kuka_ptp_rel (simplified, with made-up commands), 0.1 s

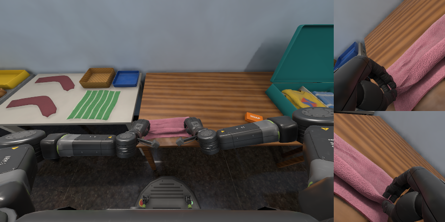R joints 78 44 -115 129 4 -73 101, 410 -114 32, 23 4 -97, 96 16 24, 1, tips 16 42 122, 21 58 125, 4 58 125, -12 54 122, -27 55 109. L joints 58 46 -95 130 1 -78 88, 399 111 32, 23 -3 -97, -96 14 -24, 0, tips 17 -43 122, 21 -57 125, 4 -55 124, -13 -52 122, -27 -54 110. Torso joints 265. Base. Head 0 48. Camera 101 0 588, 62 0 -78, 0 -100 0

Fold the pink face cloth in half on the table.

R: GRIP(0.0)
